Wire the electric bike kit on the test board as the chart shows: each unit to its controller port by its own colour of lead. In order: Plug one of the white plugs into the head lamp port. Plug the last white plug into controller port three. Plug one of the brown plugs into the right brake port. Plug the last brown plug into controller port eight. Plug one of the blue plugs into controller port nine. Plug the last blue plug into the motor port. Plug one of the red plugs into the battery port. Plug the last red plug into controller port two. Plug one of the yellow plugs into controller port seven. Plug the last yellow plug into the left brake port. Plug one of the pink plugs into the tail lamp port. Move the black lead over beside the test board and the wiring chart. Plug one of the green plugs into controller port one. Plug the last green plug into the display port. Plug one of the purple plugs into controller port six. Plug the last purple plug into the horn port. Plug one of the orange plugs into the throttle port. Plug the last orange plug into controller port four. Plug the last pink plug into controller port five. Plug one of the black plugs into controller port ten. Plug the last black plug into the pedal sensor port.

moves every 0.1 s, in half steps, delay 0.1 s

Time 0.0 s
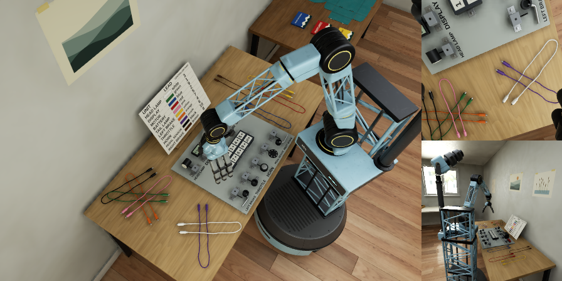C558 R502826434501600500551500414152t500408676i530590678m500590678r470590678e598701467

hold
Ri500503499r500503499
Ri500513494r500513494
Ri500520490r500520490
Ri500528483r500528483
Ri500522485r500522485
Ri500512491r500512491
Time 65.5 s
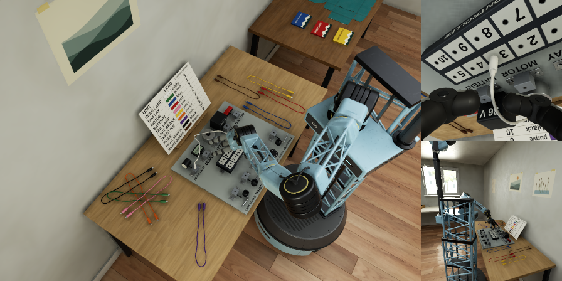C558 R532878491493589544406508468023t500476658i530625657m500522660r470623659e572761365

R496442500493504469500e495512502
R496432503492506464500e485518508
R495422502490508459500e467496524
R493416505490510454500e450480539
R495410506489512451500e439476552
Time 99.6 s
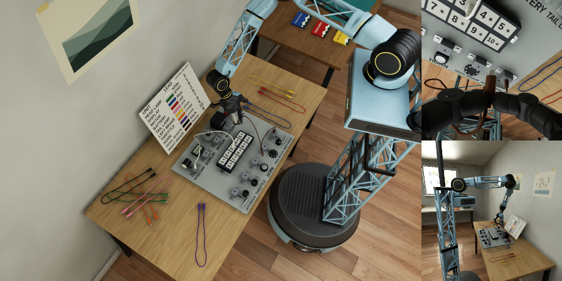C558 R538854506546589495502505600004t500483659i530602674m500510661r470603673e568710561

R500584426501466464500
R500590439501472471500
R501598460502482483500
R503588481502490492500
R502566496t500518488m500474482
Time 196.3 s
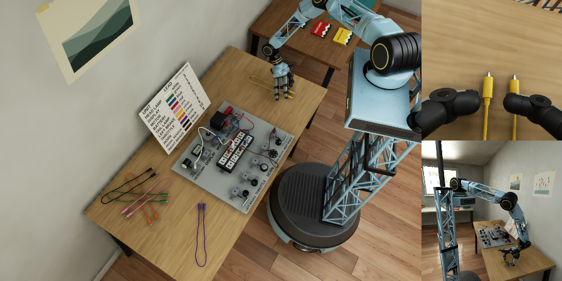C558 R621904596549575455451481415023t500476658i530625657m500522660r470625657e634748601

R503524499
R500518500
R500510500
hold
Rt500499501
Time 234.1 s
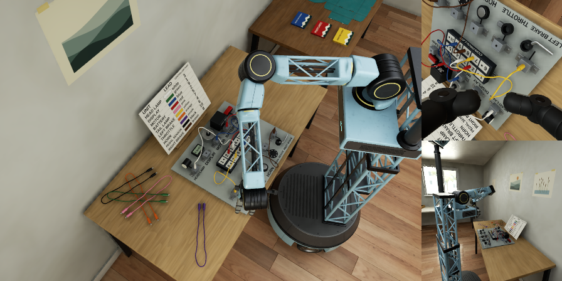C558 R542842412502581559488559420024t500476658i530624657m500523660r470624657e541732475

R501500498 B500500559
B500500564
B500500568
B500500572
B500500575
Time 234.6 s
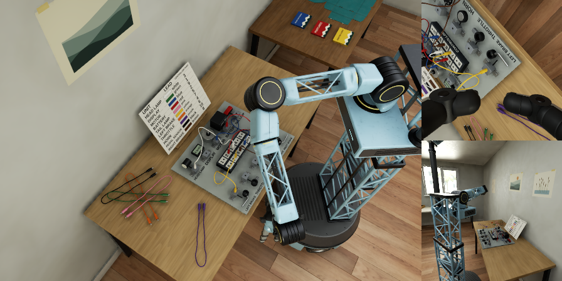C558 R561842381488581558506559419024t500476658i530624657m500523660r470624657e545732444

B500500577
B500500579
B500500579
R502500501 B500500579
B500500578
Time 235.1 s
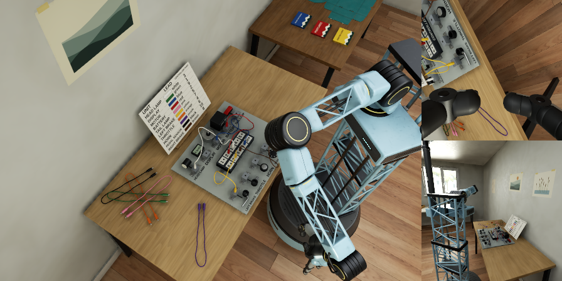C558 R594842351472581552529559425024t500476658i530624657m500523660r470624657e561732407

B500500576
B500500573
B500500569
B500500565
B500500560
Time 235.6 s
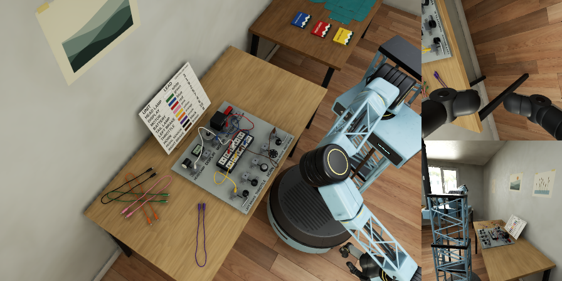C558 R632842333459581543549559435024t500476658i530624657m500523660r470624657e585732377

B500500554
R497498501 B500500547
B501500540
R497500501 B501500533
B500500526
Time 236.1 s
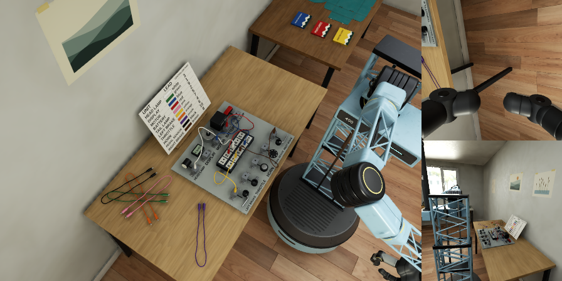C558 R659842327452581535559559445024t500476658i530624657m500523660r470624657e606732361

B499500518
R496498503 B500500509
B502500503
B507500500
B515500499
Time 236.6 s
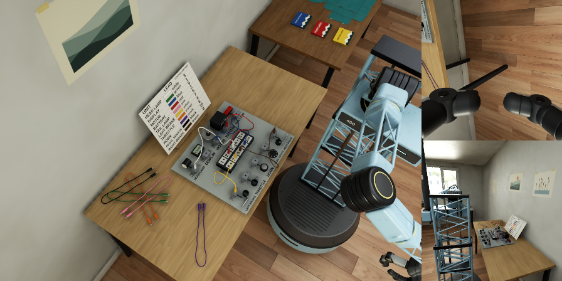C558 R665842326450581532562559448024t500476658i530624657m500523660r470624657e613732357

B523500500
B531500500
B538500500
B545500500
B551500501
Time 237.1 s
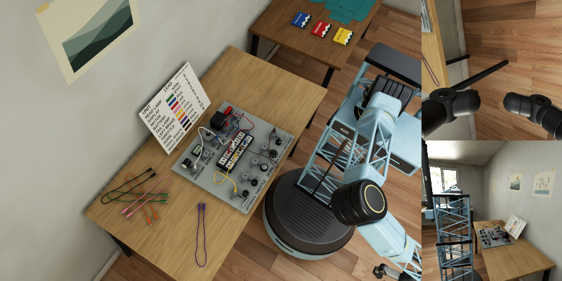C558 R655842314451581532562559448024t500476658i530624657m500523660r470624657e604732347

B557500501
B561500500
B565500500
B569500500
B571500500
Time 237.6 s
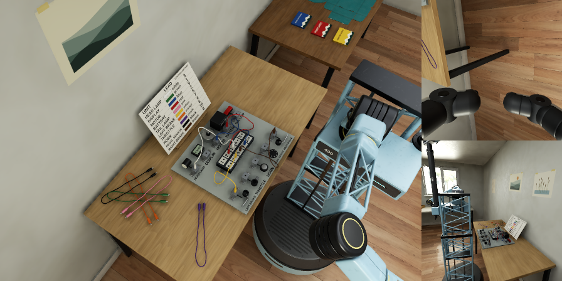C558 R635842289451581532562559448024t500476658i530624657m500523660r470624657e584732323

B572500500
R500500500 B573500500
B572500500
B571500500
B568500500
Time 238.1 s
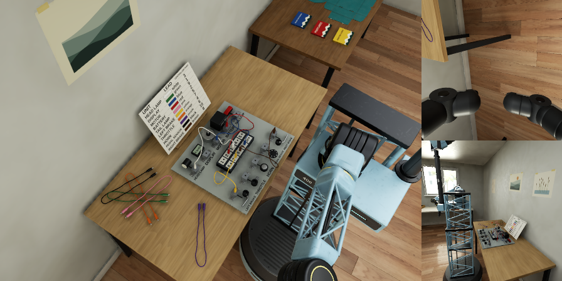C558 R610842259451581532562559448024t500476658i530624657m500523660r470624657e560732294

B565500500
B561500500
B556500500
B550500500
B544500500
